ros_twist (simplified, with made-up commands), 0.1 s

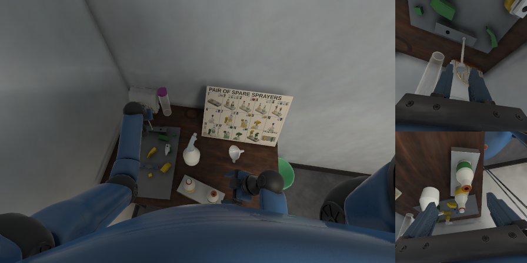R 239 -137 221, 14 44 -88, -96 27 -2, 94. L 637 202 168, 43 0 -90, -1 100 0, 32. Base. Camera 94 -6 990, 47 -5 -88, -10 -100 0

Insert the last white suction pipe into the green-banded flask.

right_twist: {linear: {x: 0.000, y: 0.000, z: 0.000}, angular: {x: 0.00, y: 0.00, z: 0.00}}
right_gripper: {position: 0.094}
left_twist: {linear: {x: 0.021, y: 0.003, z: -0.050}, angular: {x: 0.00, y: 0.00, z: 0.00}}
left_gripper: {position: 0.032}
cmd_vel: {linear: {x: 0.000, y: 0.000}, angular: {z: 0.00}}
